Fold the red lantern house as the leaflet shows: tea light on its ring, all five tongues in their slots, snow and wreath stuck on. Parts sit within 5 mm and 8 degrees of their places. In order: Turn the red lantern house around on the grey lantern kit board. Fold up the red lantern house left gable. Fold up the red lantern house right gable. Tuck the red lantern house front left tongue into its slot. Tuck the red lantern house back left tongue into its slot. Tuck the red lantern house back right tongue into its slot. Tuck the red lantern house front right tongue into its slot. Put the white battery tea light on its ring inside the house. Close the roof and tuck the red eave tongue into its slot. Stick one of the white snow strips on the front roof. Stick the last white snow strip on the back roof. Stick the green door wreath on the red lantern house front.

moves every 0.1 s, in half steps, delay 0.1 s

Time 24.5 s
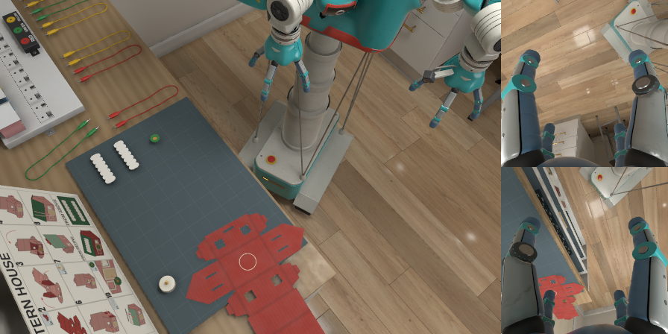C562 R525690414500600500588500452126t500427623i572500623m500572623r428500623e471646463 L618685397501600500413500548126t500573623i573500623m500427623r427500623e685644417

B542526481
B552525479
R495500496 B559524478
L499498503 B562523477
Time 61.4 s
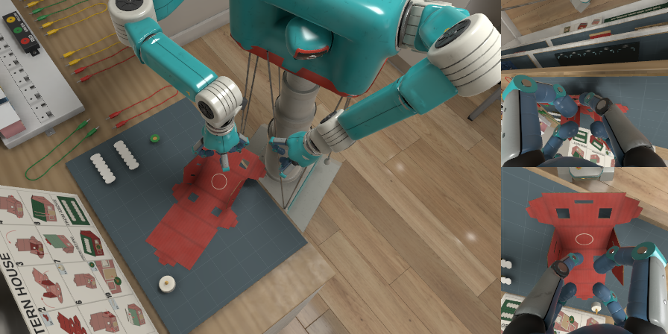C562 R491714374499600500523500403033t500481630i527500609m500527609r473500609e443662428 L529724378457589517582546466006t500500623i519500591m500481591r481500591e588614363

Rt500466492m500529502
Rt500485495i514500498m500514498r485500498
hold
Ri502500499
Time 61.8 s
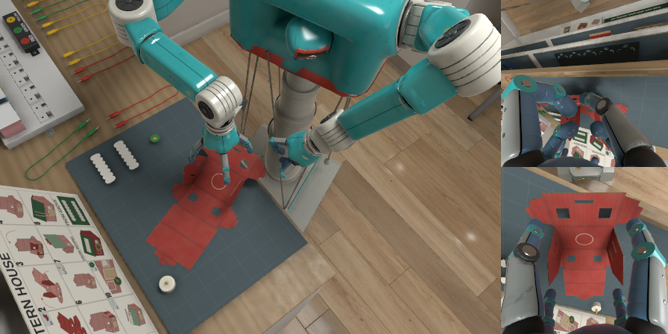C562 R491714374499600500523500403126t500429624i571500624m500571624r429500624e443662428 L529724378457589517582546466006t500500623i519500591m500481591r481500591e588614363

Rt500505499i496500500m500495500r503500500
Rt500520505i481500505m500481505r519500505
Rt500530506m500481505
Rt500530504i481500503m500481503r519500504
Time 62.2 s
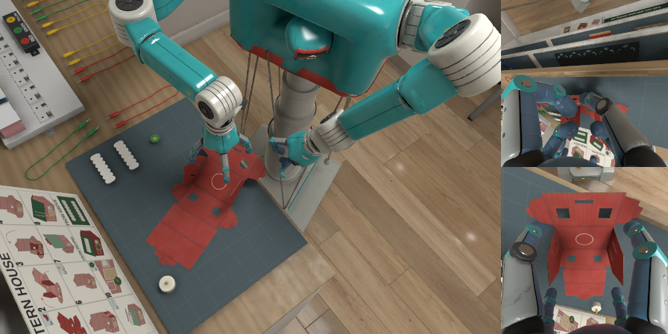C562 R491714374499600500523500403110t500439626i563500626m500562626r436500626e443662428 L529724378457589517582546466006t500500623i519500591m500481591r481500591e588614363

Rt500530501i481500502m500481502r519500502
Rt500529496i481500500m500481500r519500500
Rt500527494i482500499m500481499r519500499
Ri483500498m500482498r518500498
